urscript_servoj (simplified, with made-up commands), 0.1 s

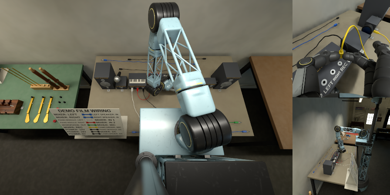R joints -14 78 9 124 65 -79 108, 542 -41 126, 53 -71 -46, -80 -60 0, 5, tips 0 -15 158, 30 95 176, 0 13 160, -30 95 176. Torso joints 789. Base. Head 0 69. Camera -4 204 1114, 36 0 -93, 0 -100 0
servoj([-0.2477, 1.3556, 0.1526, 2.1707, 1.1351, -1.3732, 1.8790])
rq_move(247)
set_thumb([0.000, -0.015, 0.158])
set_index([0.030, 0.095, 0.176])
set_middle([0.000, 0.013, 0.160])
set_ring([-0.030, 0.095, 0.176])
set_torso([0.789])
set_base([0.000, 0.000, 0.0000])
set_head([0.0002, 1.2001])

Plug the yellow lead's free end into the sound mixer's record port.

servoj([-0.2469, 1.3646, 0.1497, 2.1642, 1.1284, -1.3699, 1.8812])
rq_move(255)
set_thumb([0.000, 0.002, 0.146])
set_middle([0.000, -0.015, 0.140])
set_head([0.0004, 1.1980])
